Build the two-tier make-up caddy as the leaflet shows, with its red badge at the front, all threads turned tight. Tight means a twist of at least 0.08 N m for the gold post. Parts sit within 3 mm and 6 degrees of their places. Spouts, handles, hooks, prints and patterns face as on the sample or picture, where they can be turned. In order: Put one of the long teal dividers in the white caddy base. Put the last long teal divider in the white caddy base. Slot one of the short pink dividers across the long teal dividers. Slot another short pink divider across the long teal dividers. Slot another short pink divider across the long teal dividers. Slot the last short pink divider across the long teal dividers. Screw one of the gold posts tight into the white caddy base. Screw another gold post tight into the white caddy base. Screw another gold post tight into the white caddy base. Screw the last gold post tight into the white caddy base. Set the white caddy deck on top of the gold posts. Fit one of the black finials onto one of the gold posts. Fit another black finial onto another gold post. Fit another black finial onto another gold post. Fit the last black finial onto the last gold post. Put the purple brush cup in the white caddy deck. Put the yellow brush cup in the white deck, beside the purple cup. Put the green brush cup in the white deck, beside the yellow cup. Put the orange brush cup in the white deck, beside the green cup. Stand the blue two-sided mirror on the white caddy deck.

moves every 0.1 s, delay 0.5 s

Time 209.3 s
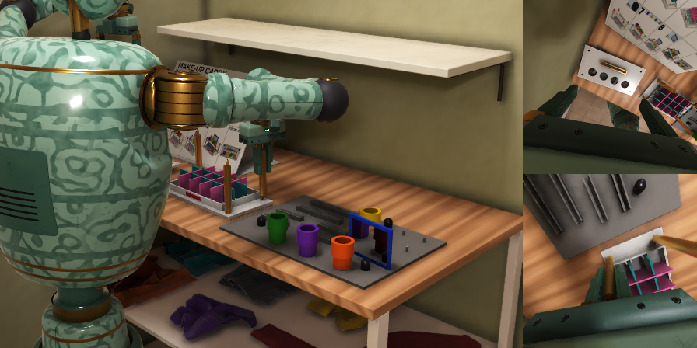C519 R497645684500600500415500447017e530584620 L397590766500600500588500452110e343549720

R500499500
hold
R499499500
hold
hold
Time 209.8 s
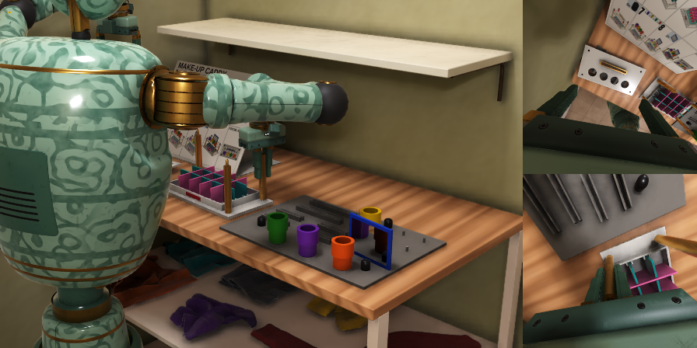C519 R497648685500600501415500447018e529586620 L397590766500600500588500452110e343549720

hold
R499499500500525501504
R499499500500550501500
R499499500500557500500
R499499500499558500500
R499499500500559501500
R499499500500558501500
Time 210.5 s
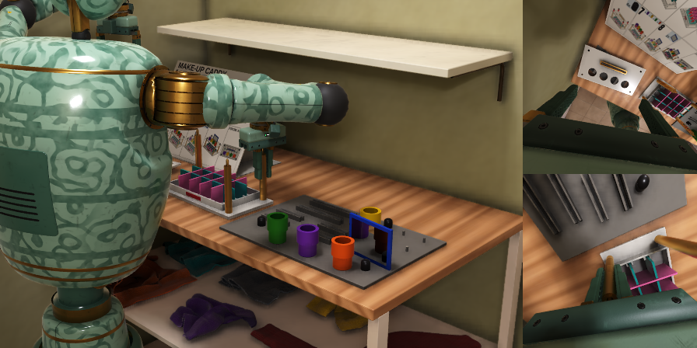C519 R497648685500600501415500447017e529586620 L397590766500600500588500452110e343549720

R500499500499558501500e499487504
R500499500500559501500
R500499500500559501500
R500499500500559501500
R500499500500559501500
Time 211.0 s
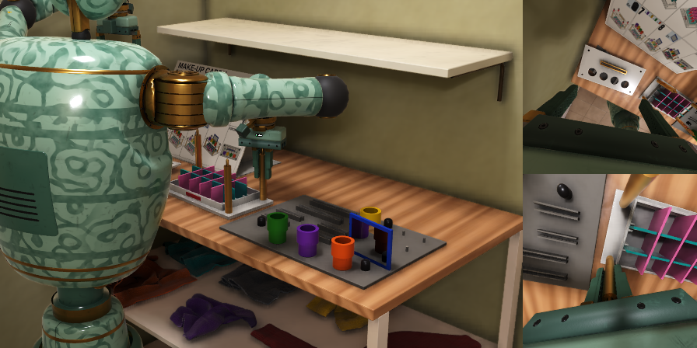C519 R497648685500600501412499547017e530582621 L397590766500600500588500452110e343549720

R500499500500558501500
R500499499500559500500e498487503
R500499499500559500500
R500499499499559501500
R500499499499559501500
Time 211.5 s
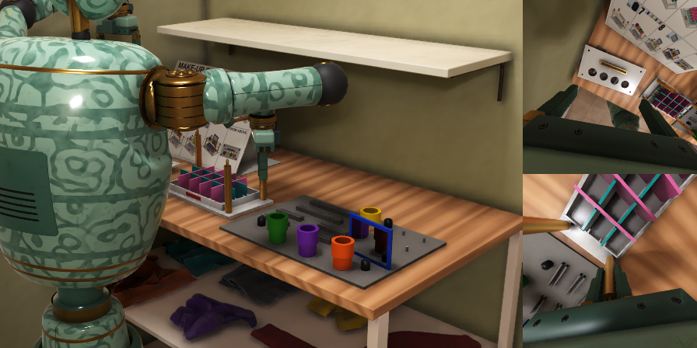C519 R497648685500600501502499600018e529576622 L397590766500600500588500452110e343549720

R500499499500559500500
R499499499499558500500e495484505
R499499499499558501500
R499499499500559501500
R499499499500558500500
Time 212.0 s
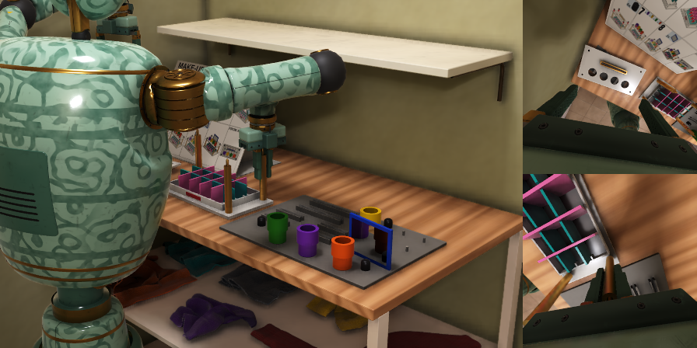C519 R497648685500600501591500542017e528570624 L397590766500600500588500452110e343549720

R499499499500558501500e498496502
R499499499500559501500
R499499499500555501500
R499499499500534500500
R499499499500512500500
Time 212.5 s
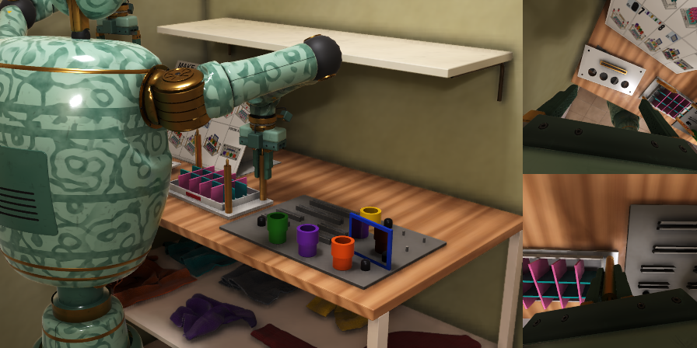C519 R497649685500600501577501437017e526562626 L397590766500600500588500452110e343549720

hold
hold
R499500499500499500510
R499500499500499500507
hold
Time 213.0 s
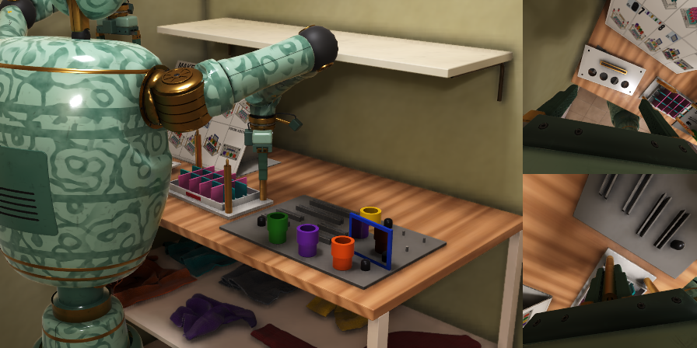C519 R497649685500600501493501400017e524558628 L397590766500600500588500452110e343549720

R500499500
R500499500500496500500
R500499500500476500500
R500500500500453500500
R500500500500444500500
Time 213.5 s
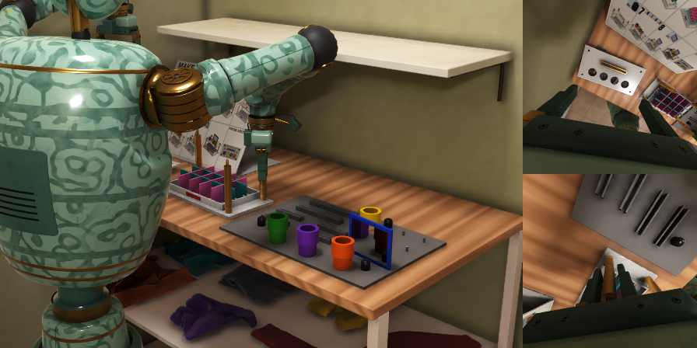C519 R497649685500600501491501400027e524558628 L397590766500600500588500452110e343549720

R500499499500441500500
R500499499500442500500
R500500499500442500500
R500500500500442500500
R500500500501441500500
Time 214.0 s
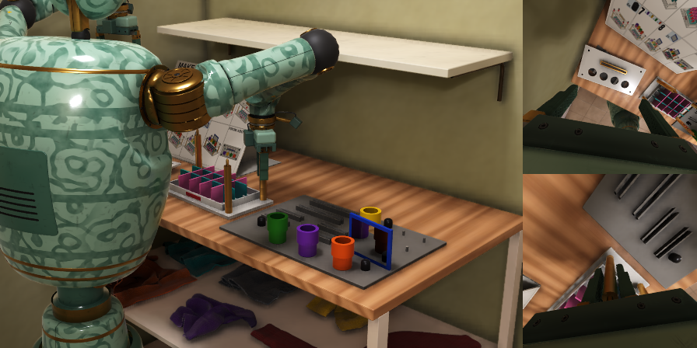C519 R497649685500600501527501404024e525561627 L397590766500600500588500452110e343549720

R499500500501442500500
R499499499500442500500
R500499499500442500500
R500500500500442500500e501508499
R500500500500441500500
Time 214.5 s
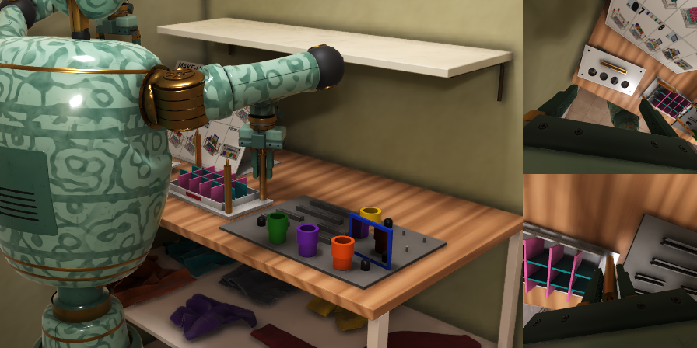C519 R497649685500600500599500483024e528569624 L397590766500600500588500452110e343549720

R499500500500441500500
R500499499501441500500
R500499499501442500500
R500500499501441500500
R500500500501442500500
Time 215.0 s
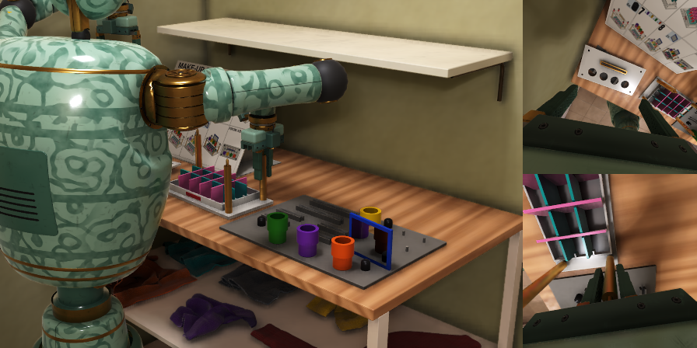C519 R497649685499600501559500581024e529575622 L397590766500600500588500452110e343549720

R500500500500442500500
R500500500500441499500e499506500
R499500499501442500500
R499499499501446500487
R500500499500466500500
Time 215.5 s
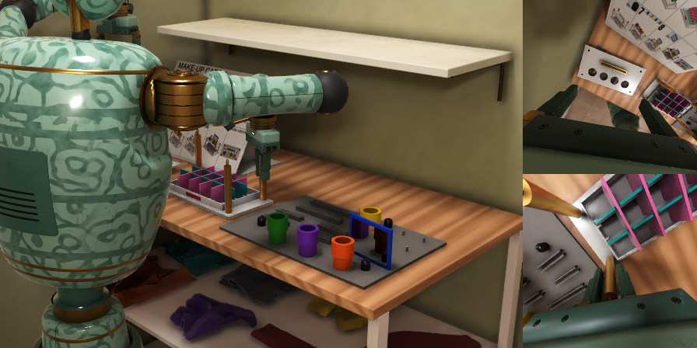C519 R497649685499600501453499588024e530581621 L397590766500600500588500452110e343549720

R500499500500488500500
hold
R499500500500505500500
R499500500500525500500
R499500500500547500500
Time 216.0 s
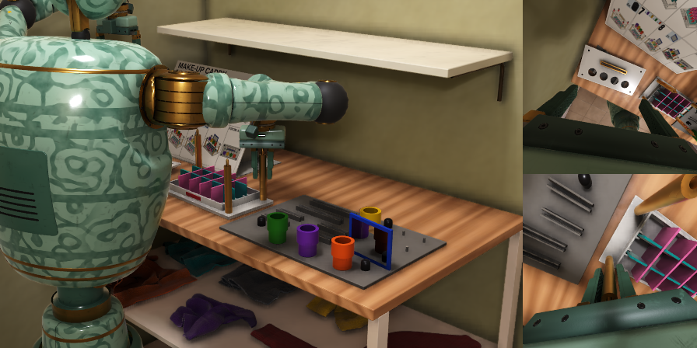C519 R497649685500600501400500499021e529586620 L397590766500600500588500452110e343549720

R499500500500557501500
R500500500500558501500
R500500500500558500500
R500500500500559500500e500487503
R500500500500559501500
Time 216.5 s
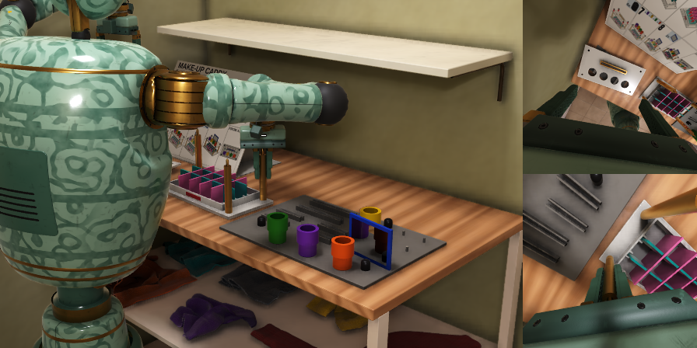C519 R497649685500600501400500505018e529585620 L397590766500600500588500452110e343549720

R500500500500558501500
R500500500500559500500
R500500500500558500500
R500500500500558501500
R500500499500558501500
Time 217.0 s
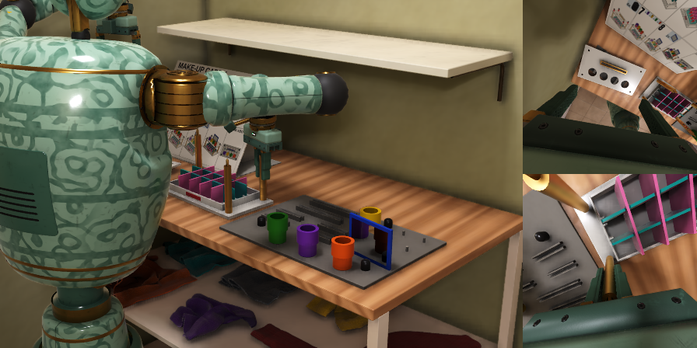C519 R497649685500600501459499591018e530580621 L397590766500600500588500452110e343549720

R500500499500558501500e498487503
R500500499499559500500
R499500499499558500500
R499500499500558501500
R499500499500559501500
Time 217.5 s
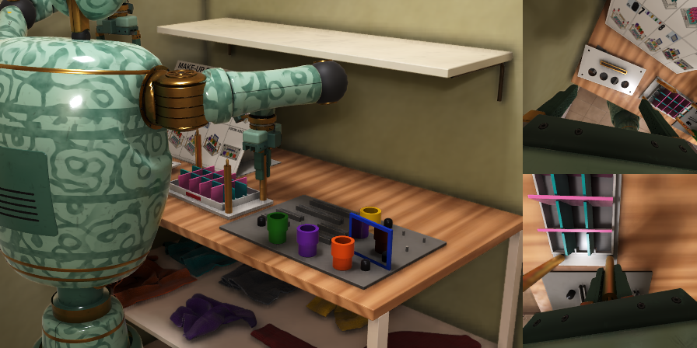C519 R497649685500600501564499576018e529575623 L397590766500600500588500452110e343549720

R499500499499559501500
R499500499499559501500
R499500499499557500500
R499500499500558500500e494484505
R499500499500554500500
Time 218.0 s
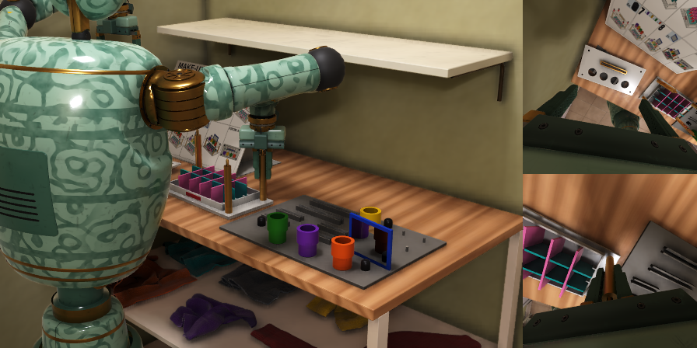C519 R497649685500600501597500476018e528568624 L397590766500600500588500452110e343549720

R499500499500533500500
R499500499500512500500
hold
hold
R499500499500499500510
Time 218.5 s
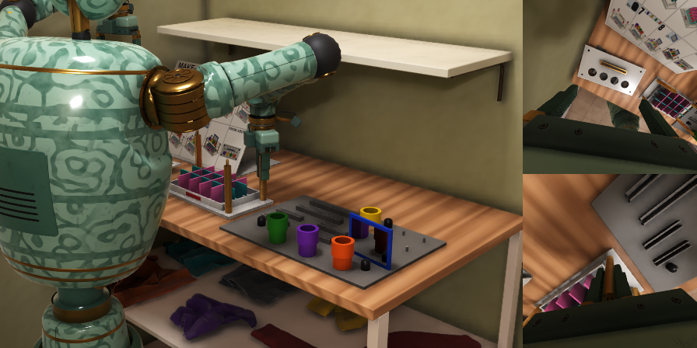C519 R497649685500600501521501402018e525561627 L397590766500600500588500452110e343549720

R499500499500499500506
hold
R500499500
R500499500500496500500
R500499500500475500500
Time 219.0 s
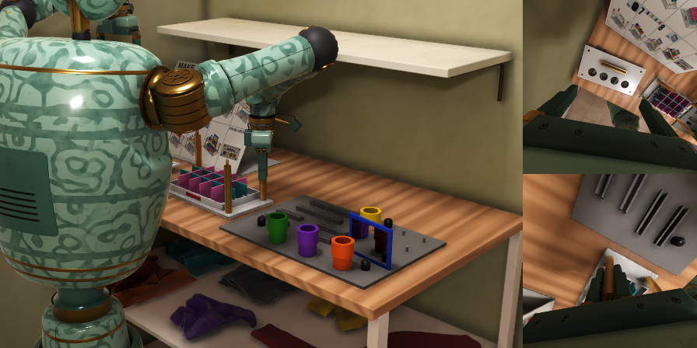C519 R497649685500600501490501400018e524559628 L397590766500600500588500452110e343549720

R500499500500453500500
R500500500500443500500
R500500500500442500500
R500499499500442500500
R500499499500442500500
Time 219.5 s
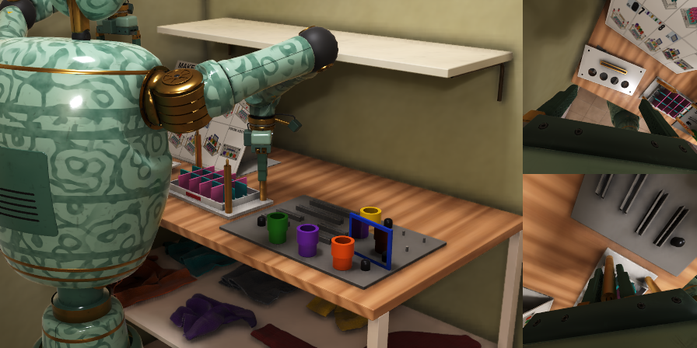C519 R497649685500600501493501400024e524559627 L397590766500600500588500452110e343549720

R500500500501442500500
R500500500501442500500e503510496
R500500499500442500500
R499500499500441500500
R500500500500441500500
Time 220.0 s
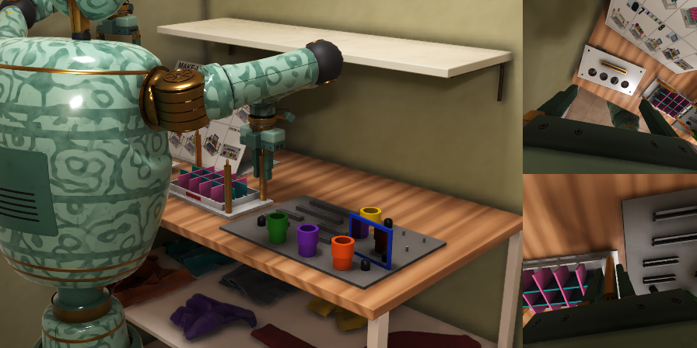C519 R497649685500600500581500442024e527566625 L397590766500600500588500452110e343549720

R500499500500442500500
R500499500501441500500
R499500499501441500500
R499500499501441500500e500507499
R500499500500441500500
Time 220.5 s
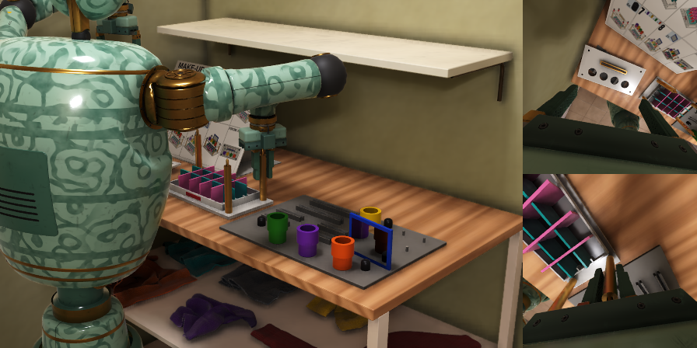C519 R497649685499600501588500548024e529573623 L397590766500600500588500452110e343549720

R500499500501442500500
R500500500501441500500
R500500499501441499500
R500500499501442499500
R500499500500442500500
